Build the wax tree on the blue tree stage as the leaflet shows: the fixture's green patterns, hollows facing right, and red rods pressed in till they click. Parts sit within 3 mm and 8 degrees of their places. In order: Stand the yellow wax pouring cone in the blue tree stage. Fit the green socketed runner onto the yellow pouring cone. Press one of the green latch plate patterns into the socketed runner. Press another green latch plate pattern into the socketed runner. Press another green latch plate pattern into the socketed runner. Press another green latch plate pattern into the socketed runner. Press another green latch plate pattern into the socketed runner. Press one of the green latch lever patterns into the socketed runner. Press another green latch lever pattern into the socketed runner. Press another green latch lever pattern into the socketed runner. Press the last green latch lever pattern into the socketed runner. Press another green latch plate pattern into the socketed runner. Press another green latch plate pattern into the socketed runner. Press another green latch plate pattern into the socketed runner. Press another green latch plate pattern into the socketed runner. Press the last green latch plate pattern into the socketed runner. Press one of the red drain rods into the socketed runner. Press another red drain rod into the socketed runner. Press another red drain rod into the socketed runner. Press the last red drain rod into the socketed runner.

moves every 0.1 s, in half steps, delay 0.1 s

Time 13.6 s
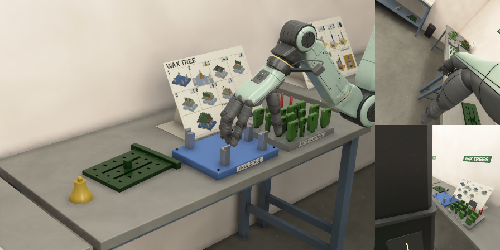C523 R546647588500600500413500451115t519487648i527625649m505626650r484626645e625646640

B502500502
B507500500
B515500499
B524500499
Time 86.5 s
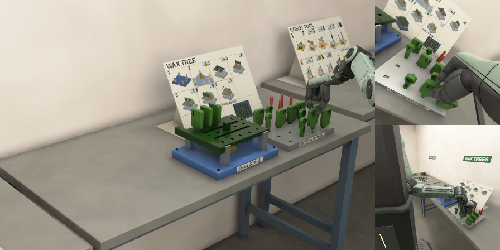C523 R622694764494600501437495577000t519543648i521572650m508552582r486549573e647640658

R477426493500528500500m500500496r500501497
R461440487498534501500
R447454480500536500500m500501497r500501497
R437466478500536500500
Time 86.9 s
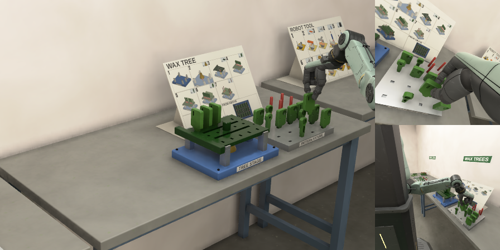C523 R616679762494600503456495589000t519543648i521572650m509552578r486550570e645640653

R433476478500536500500
R433484478500536500500m500501499r500501499
R430488477501536502500
R428492478501534502500
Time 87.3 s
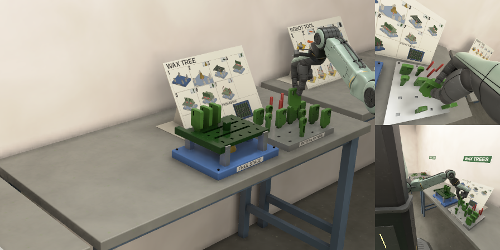C523 R601674757495600505482495598001t519543648i521572650m509554576r486551568e643641648

R430496477498534501500
R429496475498536501500
R427494476500536500500
R428496478500536500500
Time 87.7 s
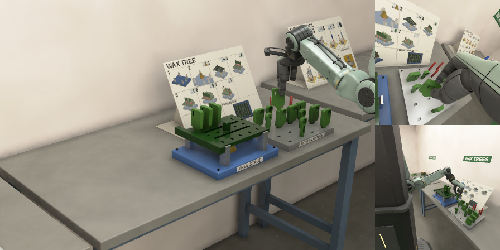C523 R585673752496600506510494599001t519543648i521572650m509554576r486551568e638640650

R430496477498536501500
R430494477498536501500
R430494477498536501500
R430496477498534501500
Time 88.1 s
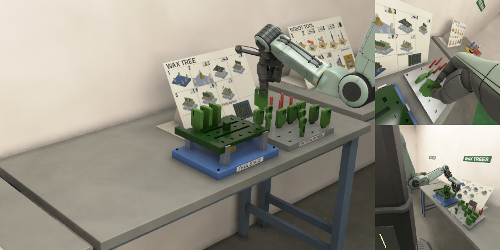C523 R570672747498600507537494593001t519543648i521572650m509554576r486551568e627638656

R427496476498534501500
R428496478498536501500
R430498477498536501500
R430500477499534498500
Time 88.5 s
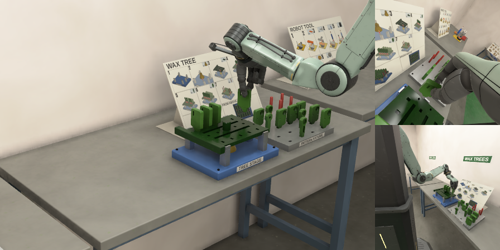C523 R554672741499600507562495579001t519543648i521572650m509554576r486551568e611632662

R429502475499528498500
R432506476498520501500
R453518484498510501500
R477526493
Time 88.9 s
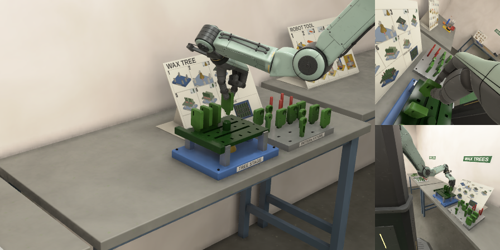C523 R539673736501600507576494565001t519543648i521572650m509554576r486551568e594622667

R492518497499500503500
hold
hold
R501508497503502501500
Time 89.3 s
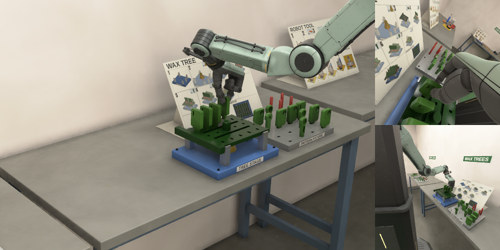C523 R537676736501600507576495565001t519543648i521572650m509554576r486551568e591620668

R500514496503504503500
R500516496
R501514497
R502508499
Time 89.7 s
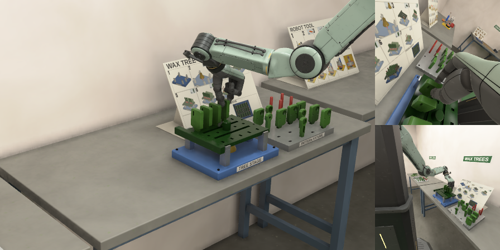C523 R537679735500600508577495563001t519543648i521572650m509554576r486551568e592621667

hold
hold
R500502500t502512496i502489496
R500508500t503521492i504480492m500499501r500500501
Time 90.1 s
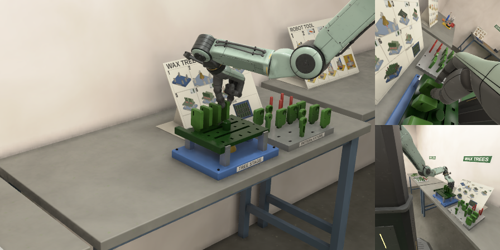C523 R537680735500600508577495563001t519543648i521572650m509554576r486551568e592621667

R500510500t504528489i505473489
R500510500t503528489
R500516500m500501499r500500499
R500522500t504527489
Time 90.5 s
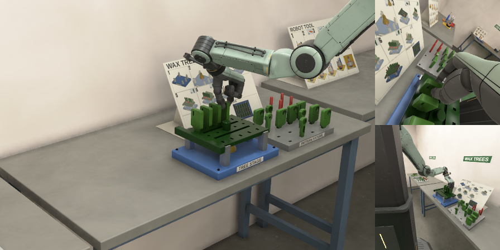C523 R537681735499600509577495563000t519544648i521571649m509553576r486551568e592620667

hold
R502520499499500498500
hold
hold
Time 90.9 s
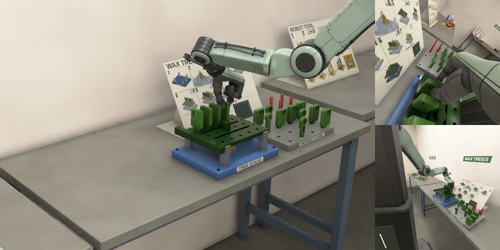C523 R537682735499600509577495563000t519544648i522572649m509554576r486551567e591620667

R502514499t502514495i502486495
R502508499t500499500i500499500
R500504500i500501500
R500500500
Rt501500500
